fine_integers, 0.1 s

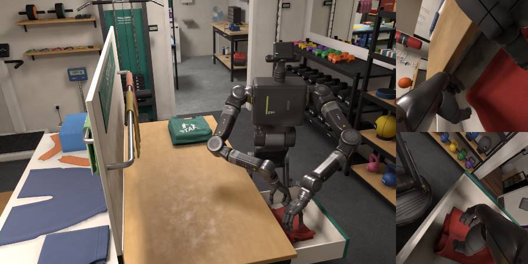R 385 -14 749, 14 -14 -98, -25 95 -17, 46, tips 15 17 124, 21 77 125, 4 77 125, -13 77 121, -27 79 109. L 565 41 751, 32 14 -94, -32 95 4, 45, tips 15 -17 124, 21 -77 126, 4 -77 125, -12 -77 121, -27 -79 109. Base. Camera 1760 -252 1837, -89 -11 -44, -10 99 -3
38545,-1411,74941,-3977,29840,-2364,4557,1499,1664,12431,2092,7701,12525,427,7740,12495,-1280,7734,12147,-2718,7891,10925,56477,4116,75107,-4418,27563,1309,4511,1512,-1682,12416,2108,-7707,12561,434,-7678,12538,-1229,-7734,12142,-2743,-7887,10900,0,0,0

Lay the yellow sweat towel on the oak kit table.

38427,-1399,78039,-3976,29866,-2376,4547,1517,1675,12433,2091,7729,12543,444,7723,12521,-1285,7740,12143,-2711,7905,10922,56369,4331,78082,-4411,27589,1327,4548,1497,-1615,12417,2104,-7700,12563,432,-7704,12540,-1226,-7725,12142,-2737,-7906,10898,0,-2,-1
